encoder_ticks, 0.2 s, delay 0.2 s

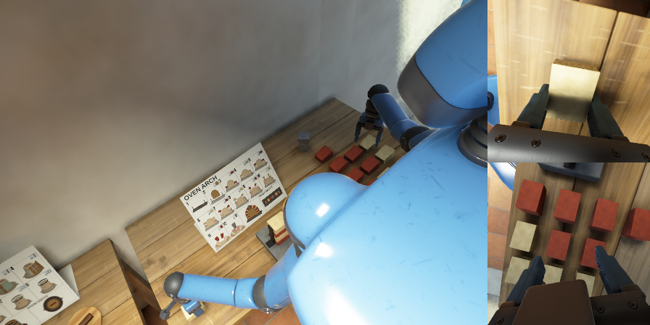R joints 18 43 46 8 -101 -143, 608 -353 179, -15 20 -97, 81 59 -1, 78. L joints 56 16 68 0 -84 -133, 333 586 47, 0 0 -100, 98 21 0, 55. Torso joints 815. Base. Camera -120 369 1194, 66 -14 -74, -38 -91 -16
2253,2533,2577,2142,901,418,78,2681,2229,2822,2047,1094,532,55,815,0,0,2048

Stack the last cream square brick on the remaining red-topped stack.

2253,2534,2573,2142,903,417,78,2606,2174,2978,2067,994,608,43,815,0,0,2048
